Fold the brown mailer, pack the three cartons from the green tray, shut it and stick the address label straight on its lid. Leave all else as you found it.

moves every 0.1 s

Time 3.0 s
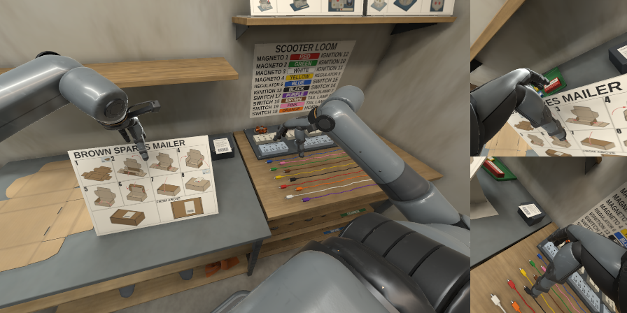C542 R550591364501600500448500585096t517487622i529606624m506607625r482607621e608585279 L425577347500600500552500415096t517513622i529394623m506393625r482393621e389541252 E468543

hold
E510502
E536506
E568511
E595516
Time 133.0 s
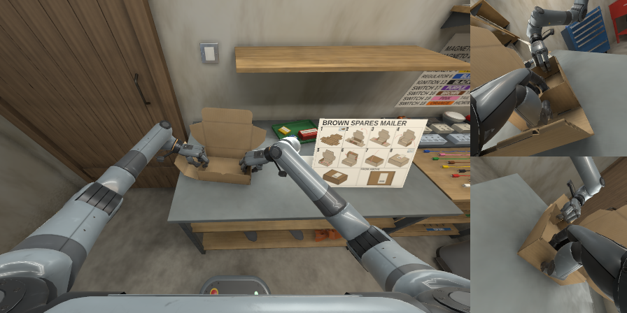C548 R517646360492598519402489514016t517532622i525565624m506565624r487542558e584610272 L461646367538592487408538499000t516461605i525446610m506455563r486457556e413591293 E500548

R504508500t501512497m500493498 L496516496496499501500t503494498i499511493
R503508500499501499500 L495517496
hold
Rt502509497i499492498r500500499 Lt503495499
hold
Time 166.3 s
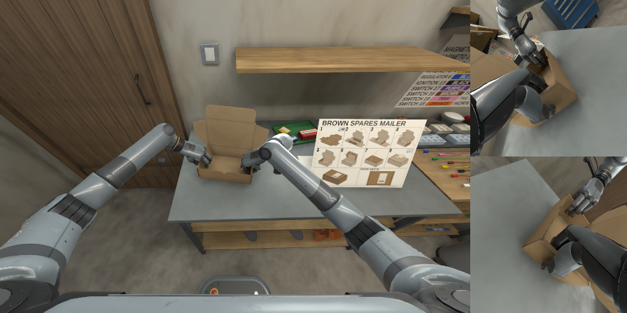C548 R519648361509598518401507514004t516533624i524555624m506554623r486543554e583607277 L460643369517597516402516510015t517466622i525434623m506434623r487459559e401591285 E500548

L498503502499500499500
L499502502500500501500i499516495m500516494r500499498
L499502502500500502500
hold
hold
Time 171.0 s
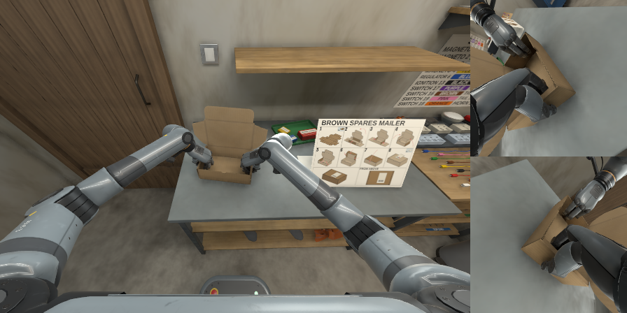C548 R518648361510598518401507514004t516534624i524555624m506555623r486543555e583607278 L460647370487597522402484511007t517467623i524444622m506444622r486456556e402587289 E500548

R497495506 L498496504m500501500
R494492512499498502500 L495493507499497498500t501483494
R488494521499496502500 L490494512499495498500t501485495i500502499m500502499
R483497529500494501500 L486498516500493498500
R481499533500493501500 L484500518500492499500
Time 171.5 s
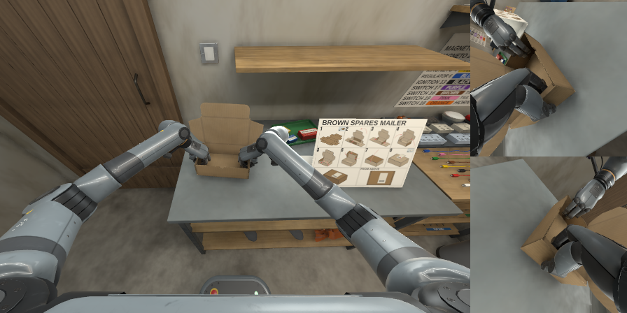C548 R515646369508598517401507508004t516534624i524555624m506555624r486543556e577603285 L455644373486597521401484505006t517465623i524443623m506443622r486456556e402586288 E500548

R480499533500493501500 L483501519500492499500
R481500531501493501500 L485501518500493499500
R484501528501494501500 L488502515500494500500m500503499
R489504517 L493505509
R494506507501499501500 L498508504
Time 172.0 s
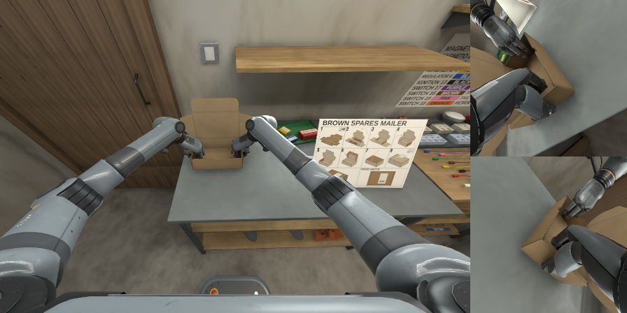C548 R507647383506598518400506497004t516534624i524555624m506555624r486543556e563592298 L448645382484597519401484494006t517465623i524443623m506443622r486456556e405585291 E500548

R497505501
Rm500495497 Lm500502499
L501504500499499499500
hold
Rt502515495i500496498m500496498r500500501 Lt502488496m500501499
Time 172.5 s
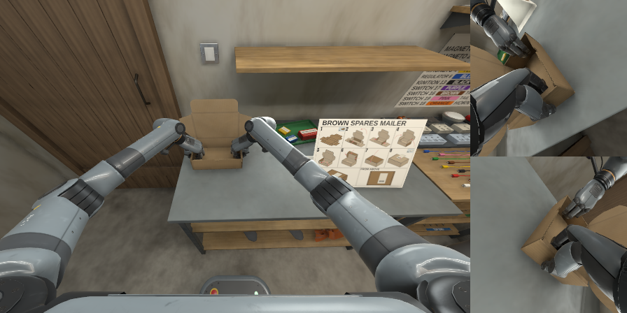C548 R507648384506598520400506497005t516533624i524555623m506554623r486543555e563593299 L448646382484597520401485493006t517466623i524443622m506443622r486457556e405585291 E500548

Rt501505499i500499500m500499500 L501503500t501496499i500501500m500501500
R498501500t500499500i500501500m500501500 Lt500501500i500499500m500499500r500500501
Rt500499500i500502500m500502500 L501502500t500501500i500498500r500500501
R499499500t500501500i500500499m500500499 L500501500t500499500i500499500r500500501
R499496500t500501500i500501500m500501500 L500497500t500499499i500499500m500499500r500501500
R499491501t500499499i500503500m500503500r500500499 L500492500t500501499i500497500m500497500r500500499e497494502
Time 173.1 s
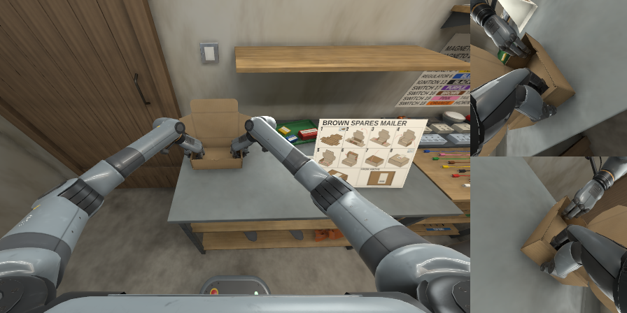C548 R507647384505598518400506497009t516530624i524556623m506556623r486543556e563593298 L448645382484597519401485493010t516468623i525442622m506442622r486457556e405585291 E500548

R500481501t501493499i501510501m500510501r500498503 L500482500t500509499i501490501m500490501r500501502
R500473499t501490499i501512501m500512501r500499505 L500473500t501510500i501490502m500490502r500503506
R501467499t501493500i501510501m500510501r500500506 L500467500t501507500r500503507
R502465499500502500500t500501500i500503501m500503501r500499506 L499465498500499499500t500502501m500496502r500502506
R505466498501511503500t500498500i500505500m500506500r500499505 L493465488499489495500m500498501r500500505
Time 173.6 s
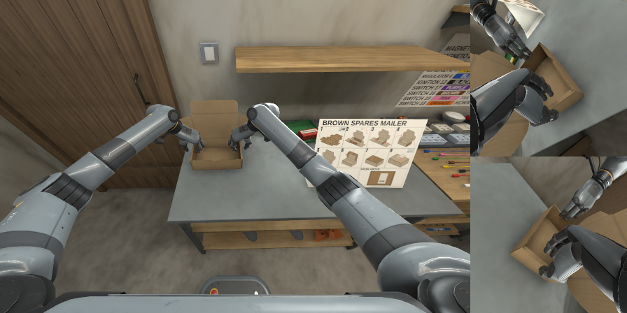C548 R507631384505598519400505500029t517523624i525569625m506569625r487541563e566590299 L448629381485597519401487491030t517478624i526431624m506431624r487460564e401580291 E500548

R509467495503522507500t500492500i501510500m500510500r500499504 L487467474499480491500t500499500i500499500
R515464490504528509500t500486500i501515500m500515500r500499502 L480474459499478489500t500499500
R521460486505529509500t500483500i502517500m500517500 L476480449499479489500r500500501
R528458483505529509500t500488500 L475487446499481490500e459482436
R532458482504528509500m500506500 L475491447499482491500
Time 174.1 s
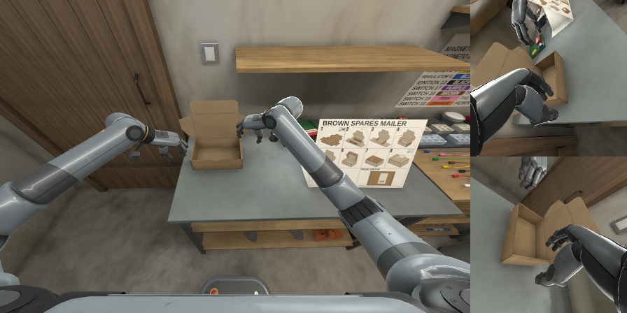C548 R518610378501597526414487549068t517505624i527589625m506589624r487540566e580599287 L437618357497599514411504455030t517477624i526430624m506430625r487460566e380575265 E500548

R531461483503524508500 L478494453498484492500
R528467484503521506500 L481496459498486493500e482461451
R527469486503520506500e506510485 L482497463499486493500
R528469485502521506500 L485499469499484492500e494464459
R530467483502522506500 L488500473498482491500e499492458
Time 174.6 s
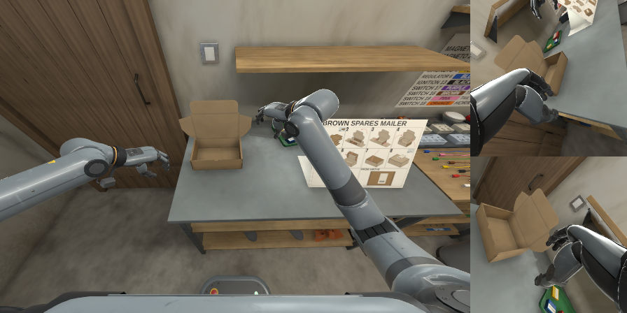C548 R533591369500595532442474578070t516503624i528590625m506590625r487540566e586605277 L429616337508599513429515431030t517477624i526430624m506430625r487460566e370556238 E500548

R531466482503524507500 L491500481499485493500e502509467
R532466482504527508500 L494500491e501507481
R530469484504528508500 Le501502498
R527475486503529508500
R520480490504529508500
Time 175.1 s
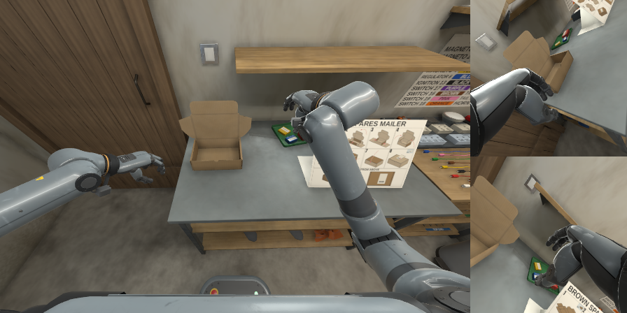C548 R549575360503592539492462592070t516503624i528590625m506590625r487540566e586607273 L427617333511598513436517425030t517477624i526430624m506430625r487460566e371558228 E500548

R513487492504528508500
R506493495503521506500
R501498499
hold
hold
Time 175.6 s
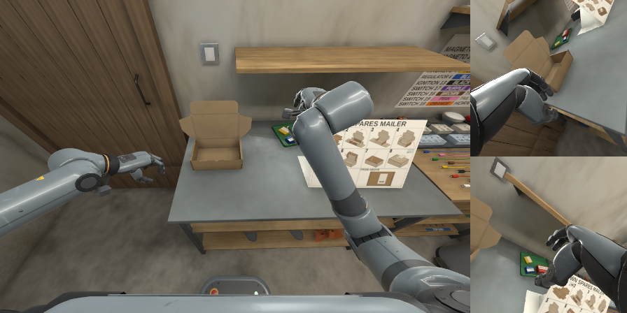C548 R551572359507591541517459589070t516503624i528590625m506590625r487540566e583608275 L427617333511598513436517425030t517477624i526430624m506430625r487460566e371558228 E500548

hold
R500500500500500500500
hold
R500500500 L500499498
L500498497
hold
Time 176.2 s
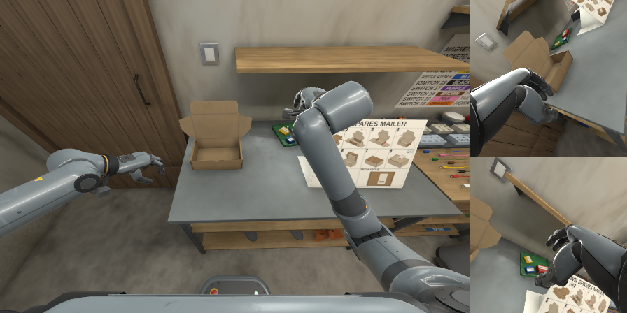C548 R551572359507591541517459589070t516503624i528590625m506590625r487540566e583608275 L427616332511598513436517425030t517477624i526430624m506430625r487460566e371558228 E500548

hold
hold
hold
B499500506
B496500518
L499500499 B492500534
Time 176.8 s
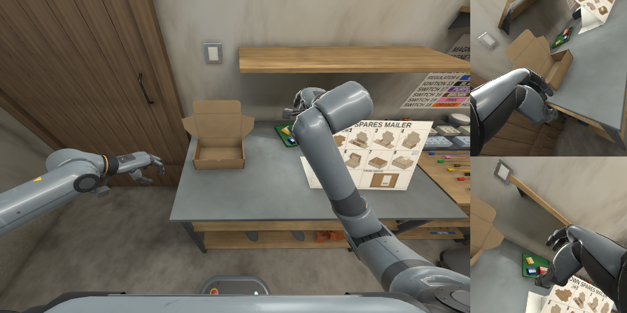C548 R551572359506591541517459590070t516503624i528590625m506590625r487540566e583608274 L427616332511599513436517425030t517477624i526430624m506430625r487460566e371558229 E500548

R498499498 B488499549
R497498498 L498499497500499500500 B485499560
B483499568
L500500499 B482499571
R500501500 B482499574
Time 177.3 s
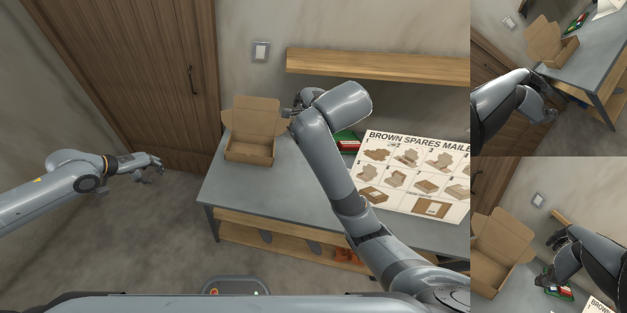C548 R551572359507591541517459589070t516503624i528590625m506590625r487540566e585607274 L427616332511599513437517424030t517477624i526430624m506430625r487460566e371558232 E500548

L500500500 B482499572
R500500500 B484499567
B486499558
B488499548
L502500501 B491499534
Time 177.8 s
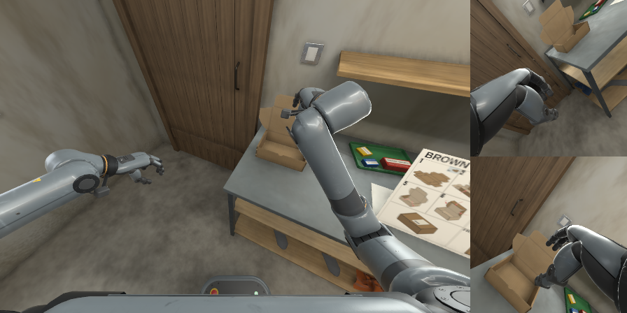C548 R551572359507591541517459589070t516503624i528590625m506590625r487540566e584608275 L427616332511599513437517424030t517477624i526430624m506430625r487460566e371559230 E500548

R503500500 B495500519
B501500508
R502501501 L502500502 B514500511
B529500524
L499502504 B540501536
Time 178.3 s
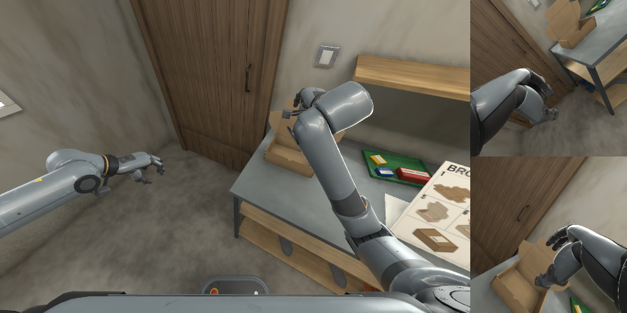C548 R551572359506591541517458589070t516503624i528590625m506590625r487540566e583608273 L427616333510599514437517424030t517477624i526430624m506430625r487460566e370558228 E500548

R497503507 B539501537
R497501503 B528501526
R500498496
L502496493 B501500500
B499500498
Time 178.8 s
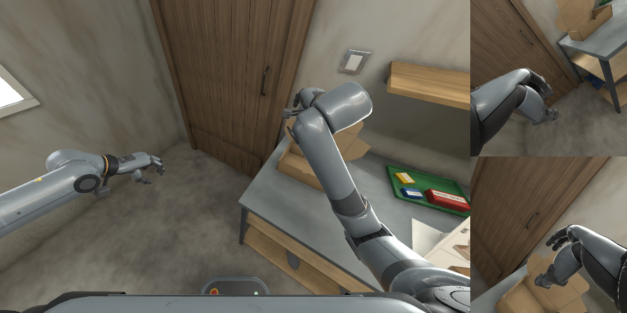C548 R551572359507591541517459589070t516503624i528590625m506590625r487540566e583608276 L427616333511599513437517424030t517477624i526430624m506430625r487460566e371558228 E500548

R502498497 B502500500
B504500502
B505500503
B505500505
L501498497 B506500506
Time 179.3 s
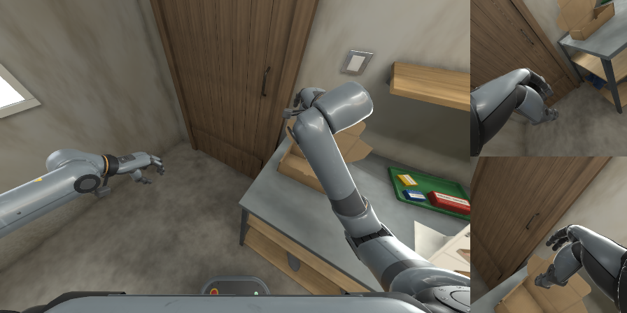C548 R551572359507591541517459590070t516503624i528590625m506590625r487540566e583608274 L427616332511599513437517424030t517477624i526430624m506430625r487460566e371558227 E500548

B507500507
B507500507
B508500507
B509500508
B510500508
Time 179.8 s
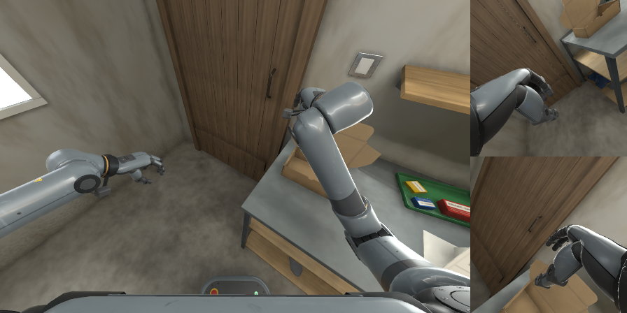C548 R551572359507591541517459589070t516503624i528590625m506590625r487540566e583608274 L427616332511599513437517424030t517477624i526430624m506430625r487460566e371558227 E500548

B510500509
B510500508
B510500509
B511500509
B511500510
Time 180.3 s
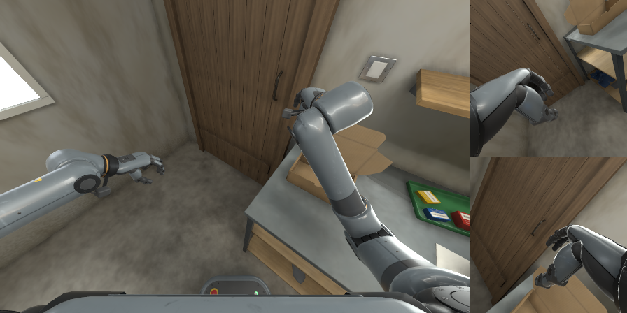C548 R551572359507591541517459589070t516503624i528590625m506590625r487540566e583608274 L427616332511599513437517424030t517477624i526430624m506430625r487460566e371558227 E500548

B511500509
B510500509
B510500509
B511500509
B511500509
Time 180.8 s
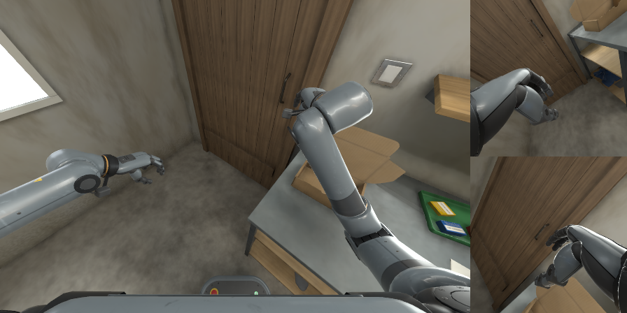C548 R551572359507591541517459589070t516503624i528590625m506590625r487540566e583608275 L427616332511599513437517424030t517477624i526430624m506430625r487460566e371558228 E500548

B510500509
B509500508
B509500507
B508500507
B508500507
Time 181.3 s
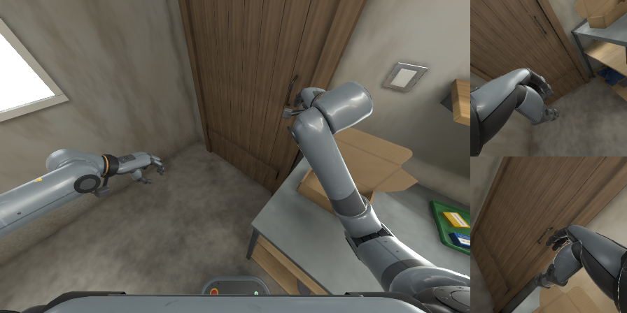C548 R551572359507591541517459589070t516503624i528590625m506590625r487540566e583608275 L427616332511599513437517424030t517477624i526430624m506430625r487460566e371558228 E500548

B507500506
B506500505
B505500505
B505500504
B504500503
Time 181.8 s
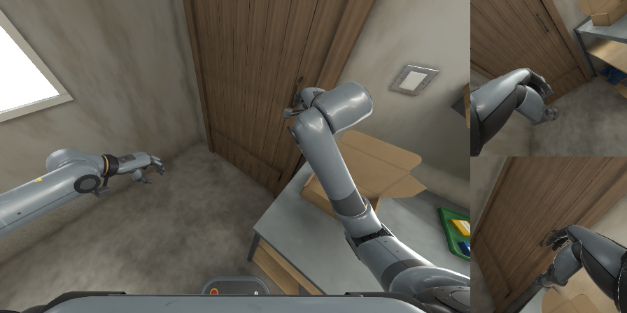C548 R551572359507591541517459589070t516503624i528590625m506590625r487540566e583608275 L427616332511599513437517424030t517477624i526430624m506430625r487460566e371558228 E500548

B503500502
hold
B501500501
hold
hold
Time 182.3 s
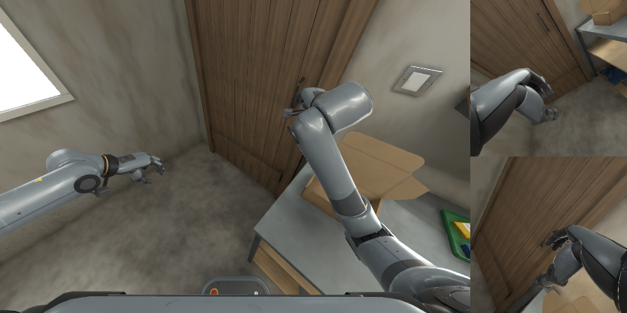C548 R551572359507591541517459589070t516503624i528590625m506590625r487540566e583608275 L427616332511599513437517424030t517477624i526430624m506430625r487460566e371558228 E500548

hold
hold
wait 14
E497500
E481498
E452496
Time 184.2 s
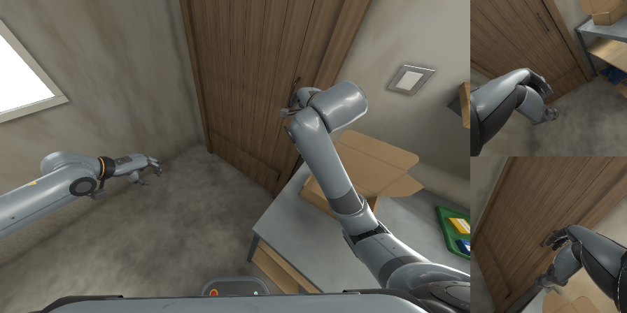C548 R546572361505591541513459590070t516503624i528590625m506590625r487540566e581608278 L423616329510599513440517422030t517477624i526430624m506430625r487460566e371558222 E498548

E418492
E387489
E367487
E360486
E367487
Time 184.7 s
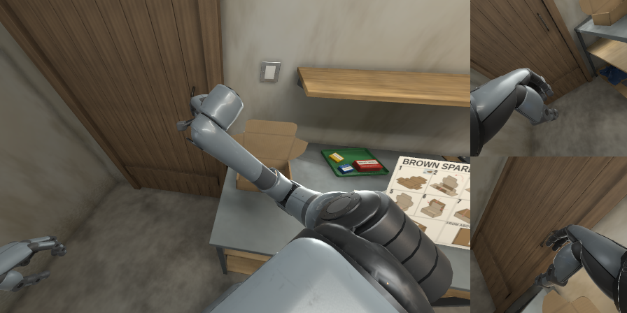C544 R460573363480591536458459581070t516503624i528590625m506590625r487540566e537609317 L379618265500599517497517401030t517477624i526430624m506430625r487460566e400560148 E462544

E387489
E419492
hold
hold
hold
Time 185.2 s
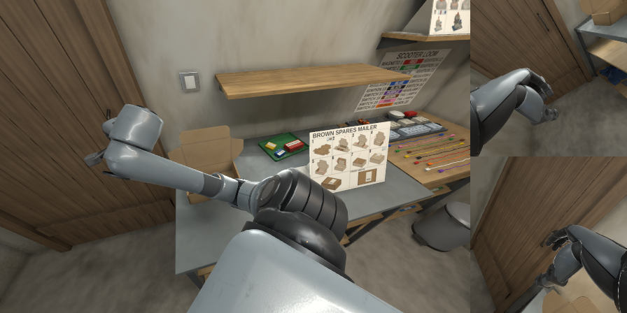C542 R417574341469591527433459561070t516503624i528590625m506590625r487540566e505610325 L374618222495599516531517407030t517477624i526430624m506430625r487460566e434560119 E442542

hold
hold
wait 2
R506496522502503495500t500502500i500499500m500499500
R513494545503505491500t500506500i500497500m500497500r500500499
R523497556502503491500t500502500i500499500m500499500r500500501
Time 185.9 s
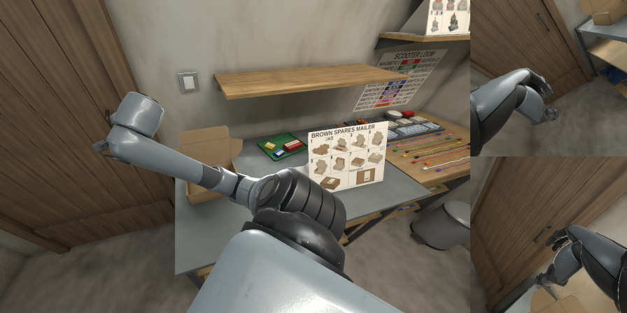C542 R421573354478593530432463563065t517507624i527588625m506588625r487540566e505607328 L374618221495599516532517407030t517477624i526430624m506430625r487460566e435560119 E441542

R531502557500500493500t500499500r500500501
R537506552500498494500t500498500
R540508546500498494500
R543511539502499493500
R545515533504501492500
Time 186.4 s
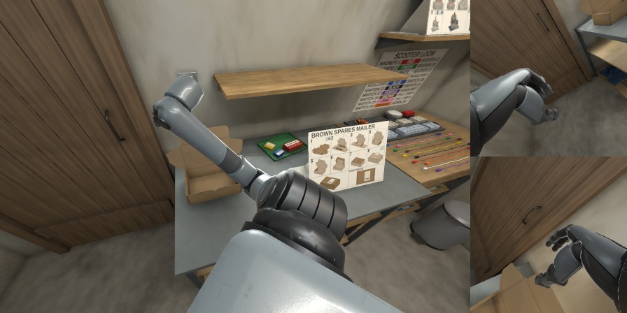C542 R442577379489594531426471561067t516505624i527589625m506589625r487540567e519606331 L374618221495599516532517407030t517477624i526430624m506430625r487460566e435560119 E441542

R547518527505502491500
R550519522506502490500
R552519518507502489500
R553520517507502489500
R553519517505502491500
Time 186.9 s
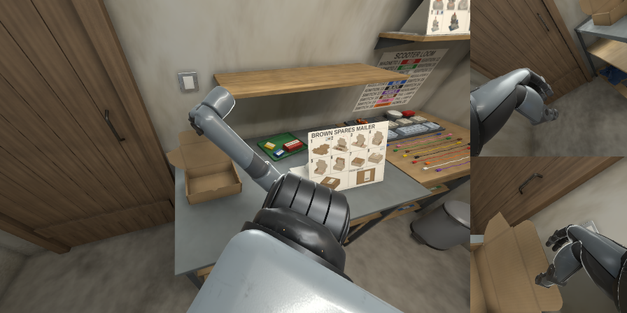C542 R471588390507591541423479560067t516505624i527589625m506589625r487540567e540609325 L374618221495599516532517407030t517477624i526430624m506430625r487460566e435560119 E441542

R554518518503501492500
R555515520502499492500
R556513522501498493500
R556512523500498495500
R556512525499498496500
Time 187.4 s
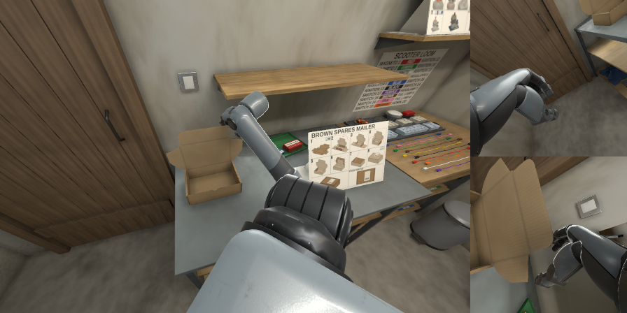C542 R501595401516589543419487558067t516505624i527589625m506589625r487540567e556610315 L374618221495599516532517407030t517477624i526430624m506430625r487460566e435560119 E441542

R557514528498498497500
R557515530499499497500
R556518532500502498500
R556521534501504498500
R555525537502506498500
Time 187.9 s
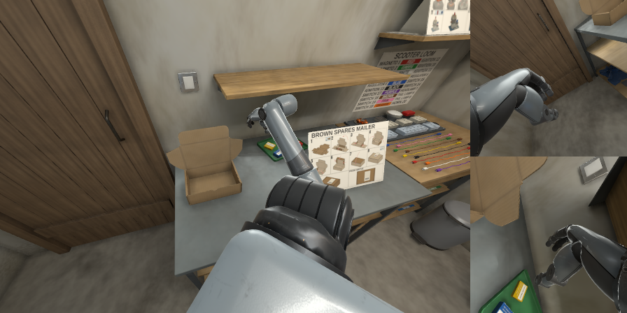C542 R533605418520588542420490559067t516505624i527589625m506589625r487540567e563607312 L374618221495599516532517407030t517477624i526430624m506430625r487460566e435560119 E441542

R554528538503508497500
R554530538503510497500
R553530536504511497500
R550530533504513496500
R547530529503514496500
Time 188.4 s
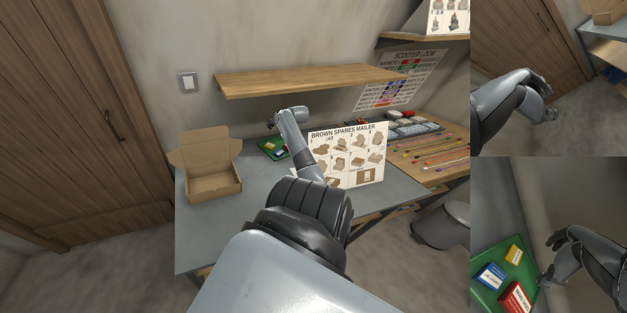C542 R562621437533585541433491574067t516505624i527589625m506589625r487540567e563604315 L374618221495599516532517407030t517477624i526430624m506430625r487460566e435560119 E441542

R544529524503514495500
R542528520502514494500
R540527516501512493500
R538527512500510492500
R533525506500508492500
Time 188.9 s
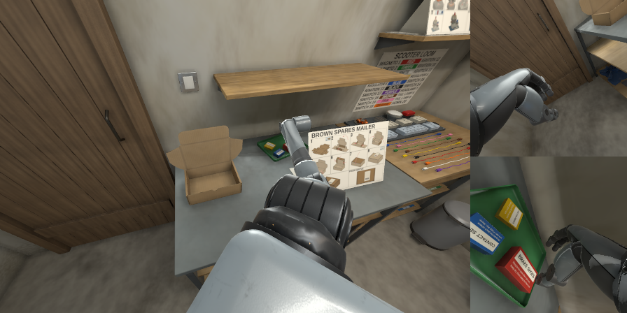C542 R585636445551580533450497586067t517505624i527589625m506589625r487540567e560601322 L374618221495599516532517407030t517477624i526430624m506430625r487460566e435560119 E441542

R525522502500506492500
R513513501
R503504501500501498500
hold
hold
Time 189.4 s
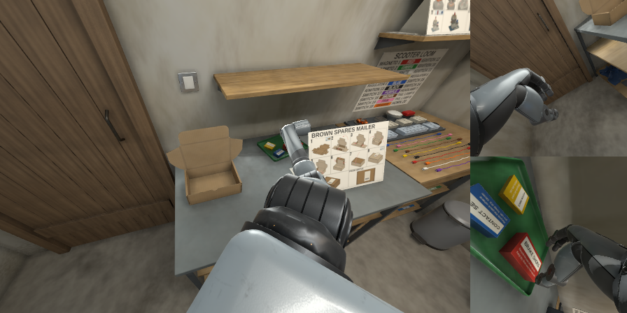C542 R591640445557577530453500588067t517505624i527589625m506589625r487540567e559601324 L374618221495599516532517407030t517477624i526430624m506430625r487460566e435560119 E441542

hold
R500500499
R501499499
R503498499
R502497499
R501498499
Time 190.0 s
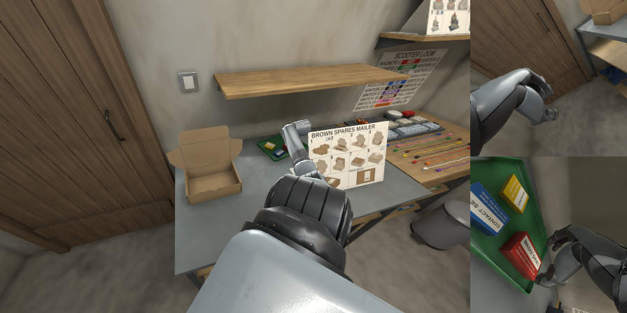C542 R591639445557577530453500588067t517505624i527589625m506589625r487540567e559601324 L374618221495599516532517407030t517477624i526430624m506430625r487460566e435560119 E441542

hold
hold
R499512500
R497525501
R497528501
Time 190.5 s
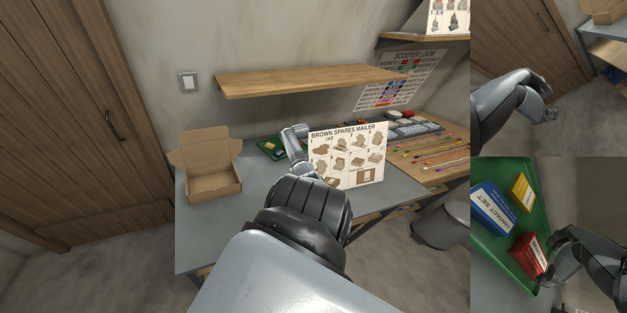C542 R591646445557577530453500588067t517505624i527589625m506589625r487540567e558601324 L374618221495599516532517407030t517477624i526430624m506430625r487460566e435560119 E441542

R499523501t500502500i500497500m500497500
R500518500t500505500i500495500m500495500
R500512499i500495500m500495500
Rt500499500i500495500m500495500
R500502500i500495500m500495500
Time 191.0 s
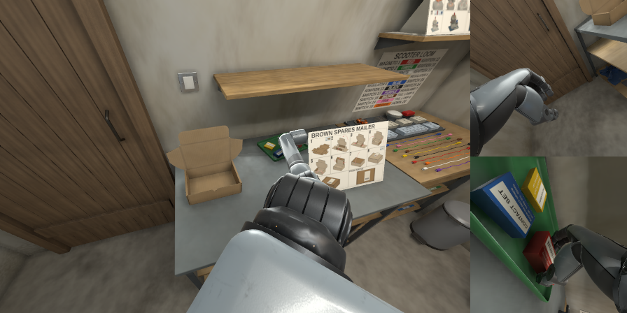C542 R591653445557576530453500588059t516507624i527583625m506582625r487540567e555602325 L374618221495599516532517407030t517477624i526430624m506430625r487460566e435560119 E441542

Ri500495500m500495500
Ri500495500m500495500
Ri500495500m500495500
Ri500495500m500495500
Ri500495500m500500499
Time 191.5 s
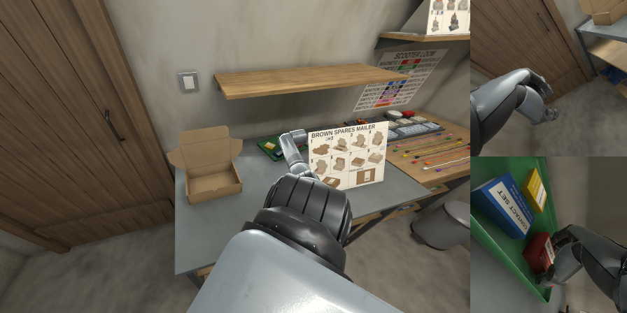C542 R591653445557576531453499588055t516505624i526578625m506576625r487540567e555602325 L374618221495599516532517407030t517477624i526430624m506430625r487460566e435560119 E441542

Ri500495500m500501500
R501501499i500495500
R502495497i500495500
R503487495t501505500i500499499m500498499r500500499
R502476497t501511500i500498499m500496499r500500497
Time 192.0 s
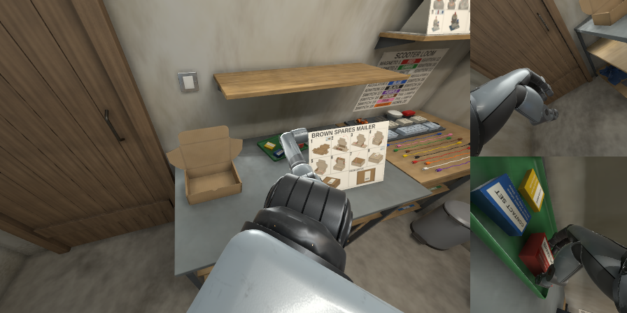C542 R591649444557577530453500588053t517506624i526575624m506576624r487540566e557602323 L374618221495599516532517407030t517477624i526430624m506430625r487460566e434560118 E441542

R499467499499500500500t501516500i500495499m500494499
R490458503495500499500t500513500i499493499m500494499r500500497
R480454503490499498500t500514499i499491499m500492498r500500497e499486514
R472456488488496498500r500500497
R467464470489494499500r500500497
